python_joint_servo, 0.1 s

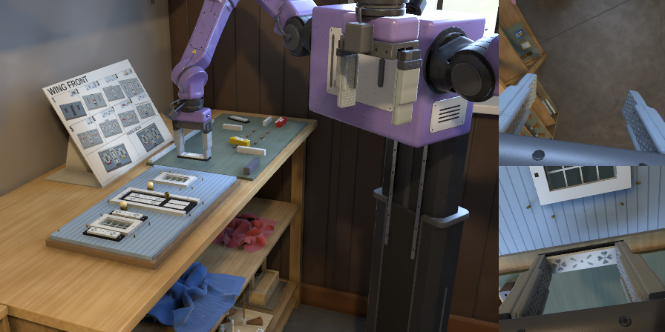R joints -1 125 139 130 88 44 -25, 299 -441 81, -1 1 -100, 58 -82 -1, 71. L joints 164 62 41 114 -14 -121 81, 401 301 396, 0 0 -100, 0 100 0, 94. Torso joints 825. Base. Camera 947 816 600, -51 -77 -37, -83 55 -1
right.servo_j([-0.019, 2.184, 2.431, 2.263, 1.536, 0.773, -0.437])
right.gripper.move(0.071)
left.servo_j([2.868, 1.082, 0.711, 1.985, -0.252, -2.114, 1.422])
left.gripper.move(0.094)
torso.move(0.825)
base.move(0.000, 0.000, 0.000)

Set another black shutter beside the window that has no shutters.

right.servo_j([0.062, 1.919, 2.549, 2.191, 1.296, 1.095, -0.418])
right.gripper.move(0.061)
left.servo_j([2.870, 1.080, 0.711, 1.984, -0.248, -2.116, 1.424])
torso.move(0.824)
